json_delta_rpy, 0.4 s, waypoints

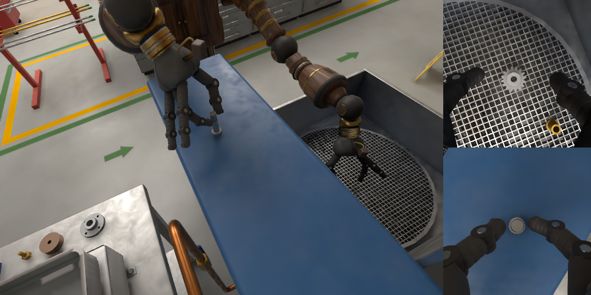R 795 29 580, 39 39 -83, 76 -64 5, 22, tips 0 -21 145, 23 103 129, 0 19 146, -23 103 129. L 809 419 176, 56 -11 -82, -18 -98 1, 66, tips 0 43 145, 23 -103 129, 0 -41 147, -23 -103 129. Camera 1164 28 919, -63 1 -78, 18 97 -14

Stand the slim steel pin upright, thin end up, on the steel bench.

{"right": {"position": {"x": 0.6, "y": -0.9, "z": -0.6}, "grip": 0.07, "thumb": {"thumb_x": 0.0, "thumb_y": 6.6, "thumb_z": 0.0}, "index": {"index_x": 0.0, "index_y": 0.0, "index_z": -0.1}, "middle": {"middle_x": 0.0, "middle_y": -6.8, "middle_z": 0.0}, "ring": {"ring_x": 0.0, "ring_y": 0.0, "ring_z": -0.1}}, "left": {"position": {"x": 0.1, "y": 0.0, "z": 0.0}, "grip": 0.53, "thumb": {"thumb_x": 0.0, "thumb_y": 0.9, "thumb_z": -0.3}, "index": {"index_x": 0.0, "index_y": -0.1, "index_z": -0.1}, "middle": {"middle_x": 0.0, "middle_y": -0.3, "middle_z": 0.0}, "ring": {"ring_x": 0.0, "ring_y": -0.1, "ring_z": -0.1}}}
